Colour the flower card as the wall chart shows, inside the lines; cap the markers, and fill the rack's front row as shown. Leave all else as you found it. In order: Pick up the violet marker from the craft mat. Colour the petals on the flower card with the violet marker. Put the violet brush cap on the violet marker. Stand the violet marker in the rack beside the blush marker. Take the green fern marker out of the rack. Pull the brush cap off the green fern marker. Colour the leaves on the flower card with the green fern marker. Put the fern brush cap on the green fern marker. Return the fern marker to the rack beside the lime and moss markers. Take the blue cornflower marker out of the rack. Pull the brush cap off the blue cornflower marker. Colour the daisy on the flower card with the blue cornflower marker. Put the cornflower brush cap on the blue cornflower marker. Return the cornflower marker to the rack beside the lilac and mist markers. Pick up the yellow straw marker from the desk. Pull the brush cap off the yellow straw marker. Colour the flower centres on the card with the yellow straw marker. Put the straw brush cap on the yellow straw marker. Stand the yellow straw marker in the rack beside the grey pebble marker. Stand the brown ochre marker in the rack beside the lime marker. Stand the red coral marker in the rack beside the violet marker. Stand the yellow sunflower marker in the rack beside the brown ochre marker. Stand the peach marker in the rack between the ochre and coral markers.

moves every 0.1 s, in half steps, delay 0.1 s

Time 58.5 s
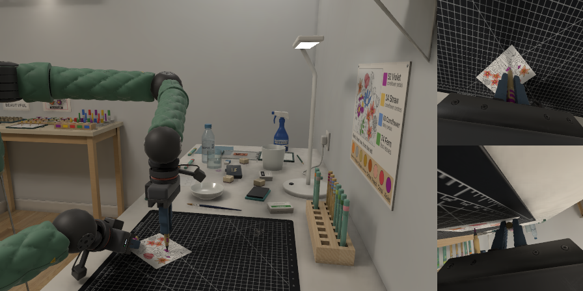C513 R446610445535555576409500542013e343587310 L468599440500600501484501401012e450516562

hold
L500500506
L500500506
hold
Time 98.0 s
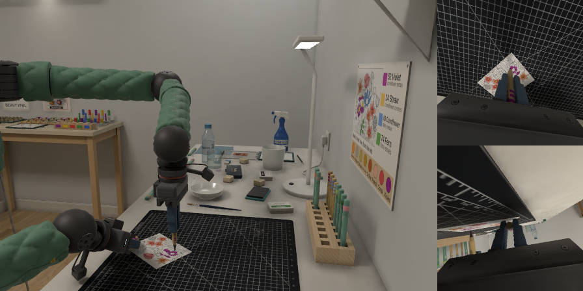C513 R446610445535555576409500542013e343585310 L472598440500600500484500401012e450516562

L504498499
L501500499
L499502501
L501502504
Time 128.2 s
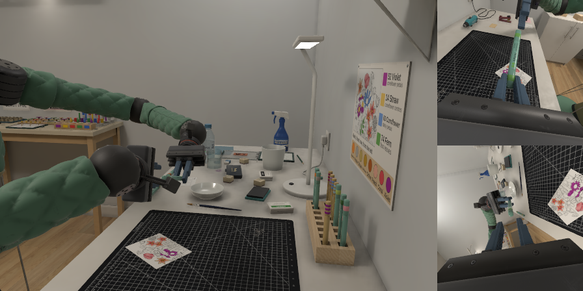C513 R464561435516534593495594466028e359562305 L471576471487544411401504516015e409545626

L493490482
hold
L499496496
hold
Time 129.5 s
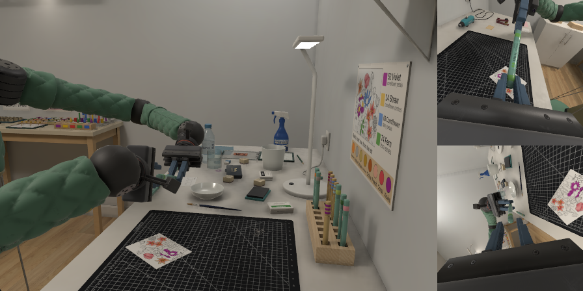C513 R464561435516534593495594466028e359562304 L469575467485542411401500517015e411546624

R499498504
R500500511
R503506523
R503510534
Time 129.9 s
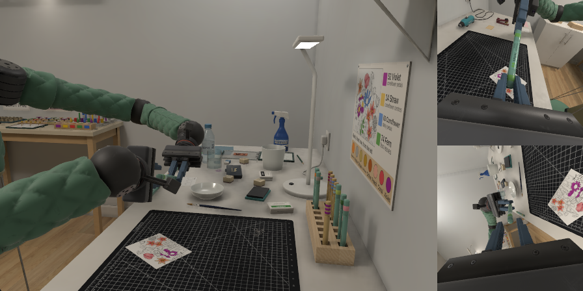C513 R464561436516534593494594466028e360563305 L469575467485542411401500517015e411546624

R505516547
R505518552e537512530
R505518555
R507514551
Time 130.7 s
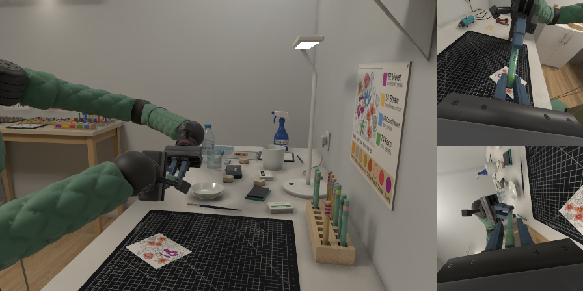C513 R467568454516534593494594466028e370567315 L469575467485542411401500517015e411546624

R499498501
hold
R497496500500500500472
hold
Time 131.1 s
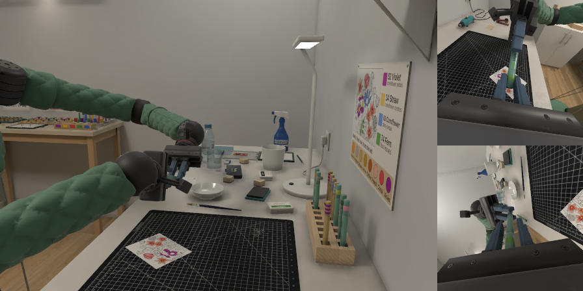C513 R467569456516534593495594466028e371567315 L469575467485542411401500517015e411546624

hold
R497498497
hold
hold
hold
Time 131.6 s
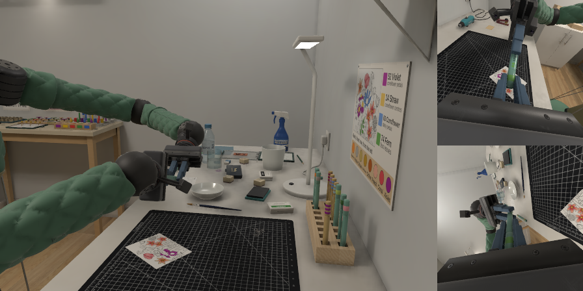C513 R467569456516534593494594466012e371567315 L469575467485542411401500517015e411546624

hold
R499496496 L499498501
R497494494 L499498504
R496492490 L499500507
R495492485 L500500511
R497490480 L502502516
R495488479 L502502518
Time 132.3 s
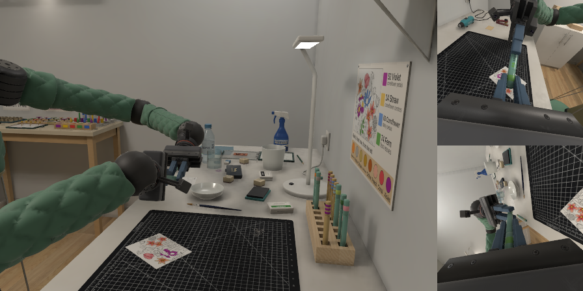C513 R467569455516534593494594466012e371567315 L469575467485542410401500517015e411547624

R494492486 L499502513
R494494486 L500502511
R496494487 L500502511
R496494490 L500502508
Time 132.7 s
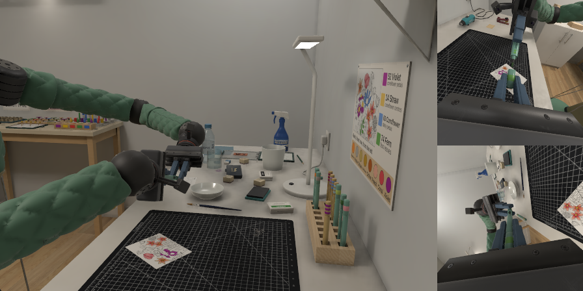C513 R467567451516534593494594466012e369567313 L470576471485542411401500517015e409547626

R496494493
L497498500
hold
hold
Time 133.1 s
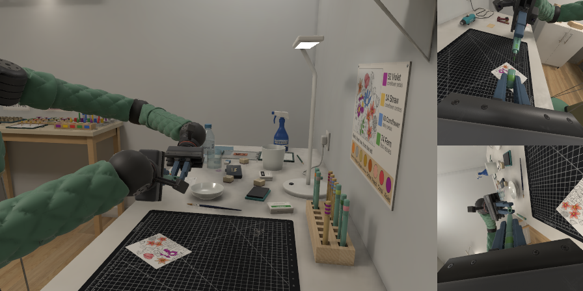C513 R466567450516534593494594466012e368566312 L470577473485542411401500517015e408547627

R500502500493500502500 L491506494503496500500
R500508500486500503500 L486518489503494500500
R503516500475500503500e534452502 L480536483506488500500
R504524499462500505500 L473552476511484500500
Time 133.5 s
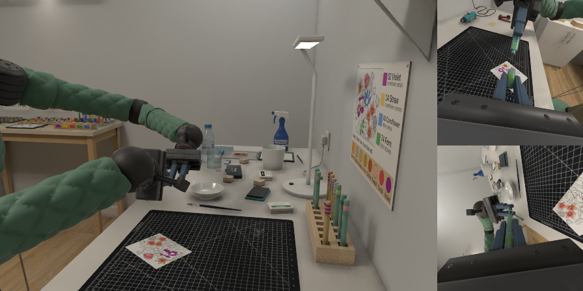C513 R467569450515541590493591460012e370564312 L469580471488544411401500514015e408547627

R506530497451500508500 L466566469514480500500
R507536496444500509500 L461576465514478500500e522490483
R508536494442500511500 L465572464513478498500
R507536493444500509500 L473564465510482498500
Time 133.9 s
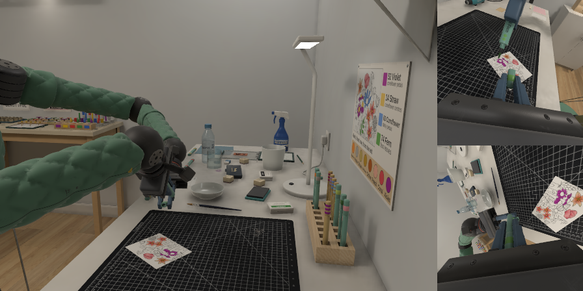C513 R469576450511571569488570430012e380548314 L462596465501552414400499498015e410545626

R506534494442500508500 L481552468507488498500
R506532494441500510500 L488538472506494500500
R506530494444500509500e573442568 L494522477
R504530493448500508500e568448571 L497512486
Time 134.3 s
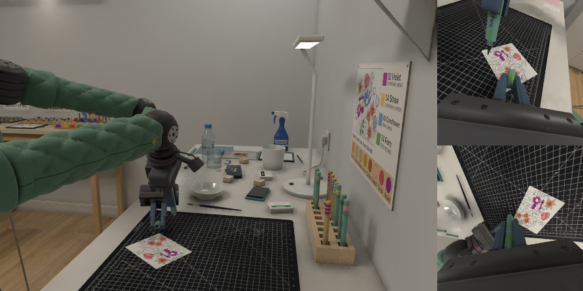C513 R471585449504596529484529406012e399531327 L459607458507556417400500491015e415546620

R504526493455500506500 L497502492
R501522493463500506500
R500518494477500503500 L497496497
R500512497489500500500 Le507498493
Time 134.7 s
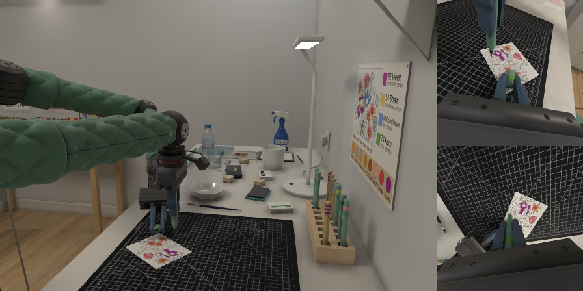C513 R472590448500600503483503401012e407525336 L459608457507556417400500491015e416547619

hold
R499498499
R499498499500500500500
hold
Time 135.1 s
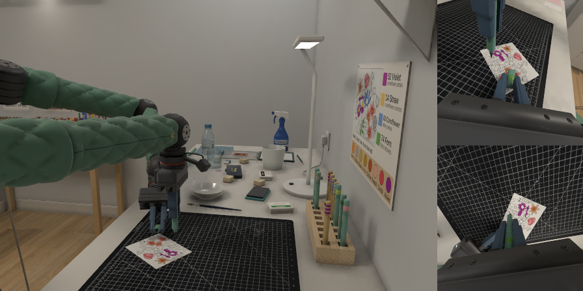C513 R472592447500600500483500401012e408524339 L459608457507556417400500491015e416546619

R497496500
hold
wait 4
L496496496
hold
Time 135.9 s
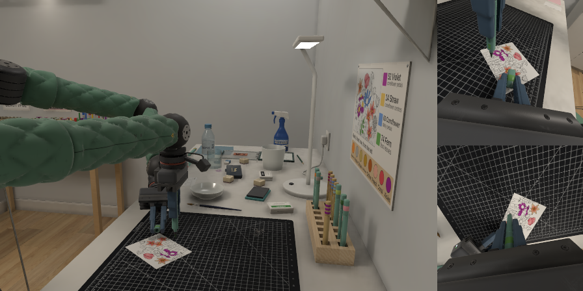C513 R472592448500600500483500401012e408524339 L459608457507556417400500491015e416546619

hold
hold
R496502501 L496504499
R494506503 L496510499
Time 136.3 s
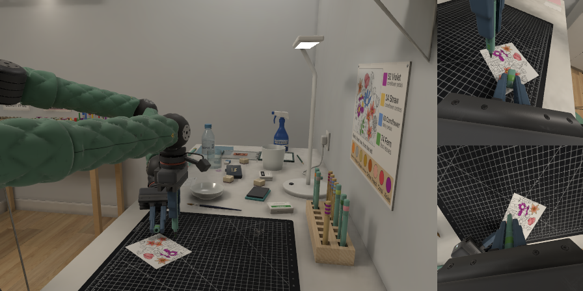C513 R472592448500600500483500401012e408525339 L458608457507556417400500491015e416546618

R492512506 L497512500
R490514507 L497510500
R492512506 L497506497
R494508506 L497504497
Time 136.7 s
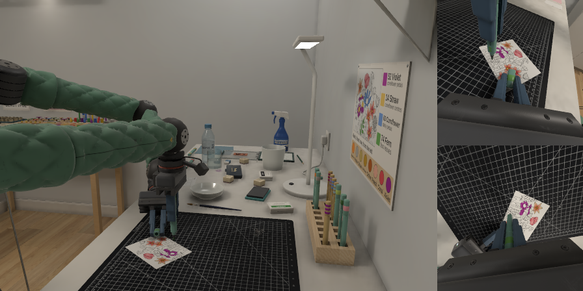C513 R471595449500600500483500401012e409526340 L458611457507556417400500491015e416547618

hold
R497500500
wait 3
R499498499
R499500499
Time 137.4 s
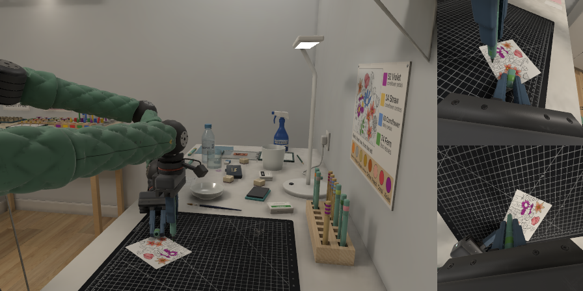C513 R470596450500600500483500401012e409527340 L458611457508555417400500491015e416548618

R497502497
R497504497
R499502499
R499500499
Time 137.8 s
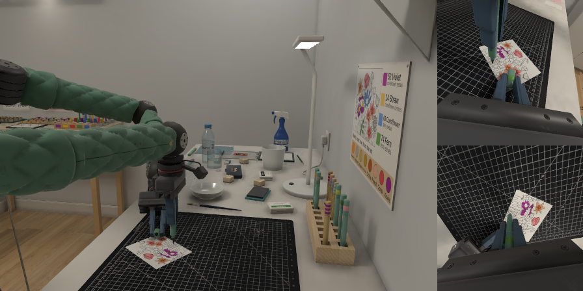C513 R470597450500600500483500401012e409528340 L458611457508555417400500491015e416548618

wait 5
R497498500
R496498501
R494498503
hold
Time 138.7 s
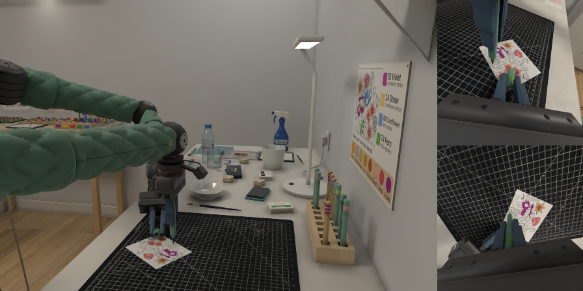C513 R470597450500600500483500401012e409528340 L458611457508555417400500491015e416548618

hold
R499498496
hold
R501498496
R501498496
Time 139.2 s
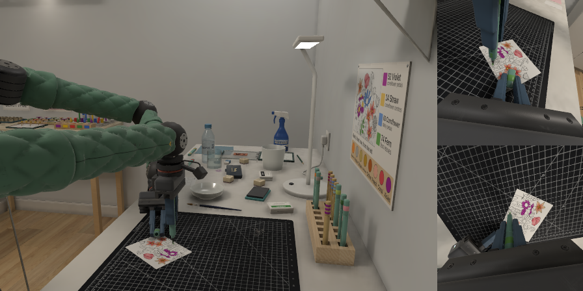C513 R470597450500600500483500401012e409528340 L458611457508555417400500491015e416548618

R501498496
hold
hold
R499498499
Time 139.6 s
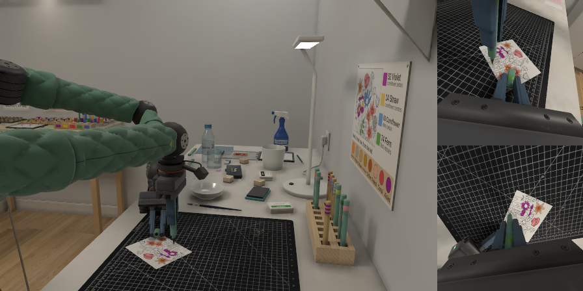C513 R470597449500600500483500401012e409528340 L458611457508555417400500491015e416548618

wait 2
R499496499
R499494499
R504492496
R511494494
R511496494
R507500496
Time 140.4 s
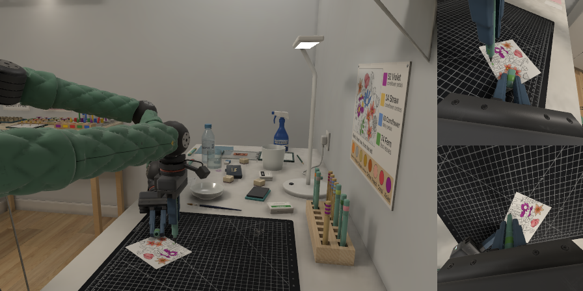C513 R472597449500600500483500401012e409528340 L458611457508555417400500491015e416548618

R501500496
R497502497
R497500497
R497498494
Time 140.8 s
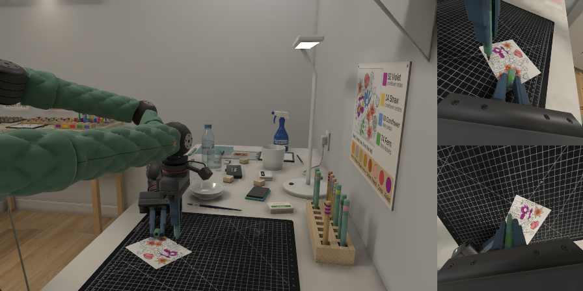C513 R473597448500600500483500401012e409528340 L458611457507555417400500491015e416548618

R498498493
hold
hold
R499498501e506498508
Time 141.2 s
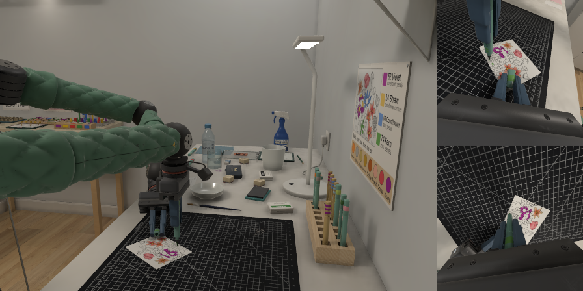C513 R473597447500600500483500401012e408528340 L458611457508555417400500491015e416548618

R497498503
R497498503
R497496503
R497494500
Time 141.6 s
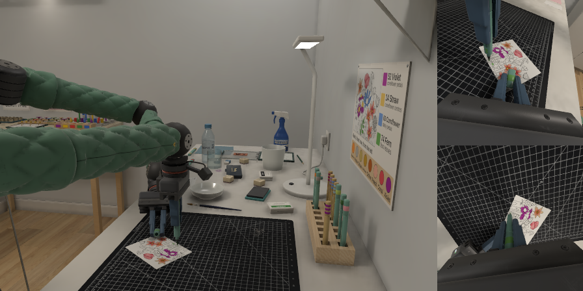C513 R473597448500600500483500401012e409527340 L458611457508555417400500491015e416548618

hold
hold
R499496499
hold
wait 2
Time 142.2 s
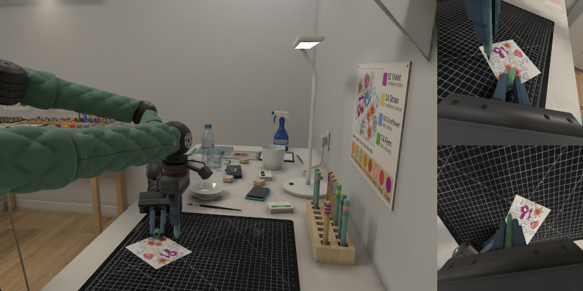C513 R473597448500600500483500401012e409527340 L458611457508555417400500491015e416548618

R491496497
R487496493
R487498493
R490500496
R494502497
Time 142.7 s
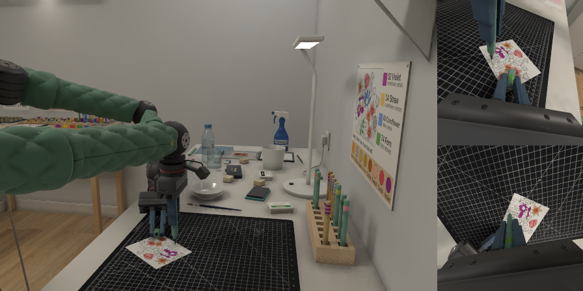C513 R471597447500600500483500401012e408527339 L458611457508555417400500491015e416548618

R500502497
R499500496
R497498494
R498498493
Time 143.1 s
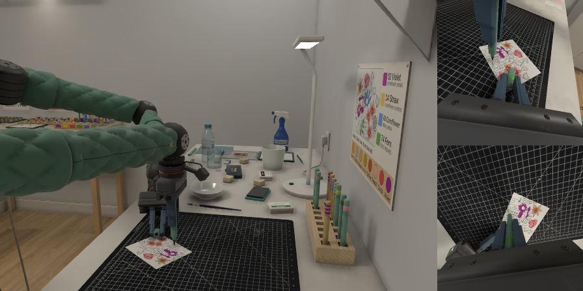C513 R471597447500600500483500401012e408527338 L458611457507555417400500491015e416548618

hold
hold
R499498501
R497498503
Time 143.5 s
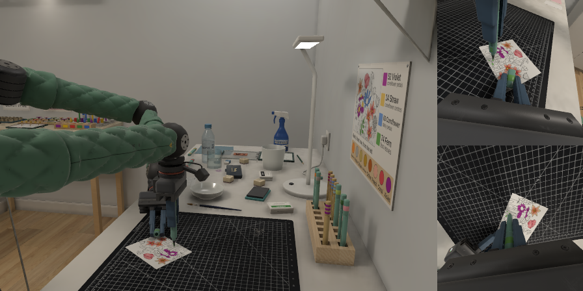C513 R471597446500600500483500401012e407527338 L458611457508555417400500491015e416548618

R497498503
R499496501
R499494501
R497494500
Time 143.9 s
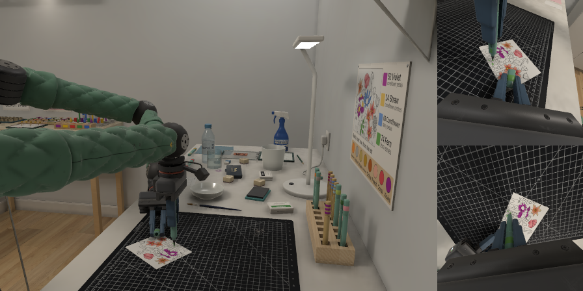C513 R471597447500600500483500401012e408527339 L458611457508555417400500491015e416548618

hold
hold
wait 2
R500498497
hold
